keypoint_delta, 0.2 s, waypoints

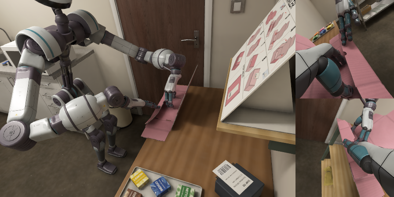R -165 706 814, -2 100 -2, 85 2 53, 35, tips 72 128 92, 37 177 120, 6 189 127. L 39 714 953, 1 100 -1, 38 0 93, 75, tips 21 -10 153, 29 -105 154, 6 -105 154. Base. Camera 1576, -9 58 81, 99 16 0

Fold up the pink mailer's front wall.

R506507497492498501486502494i500500500m492500497 L501511500500499505496500497t501500500i501500500m500500500 B500500500
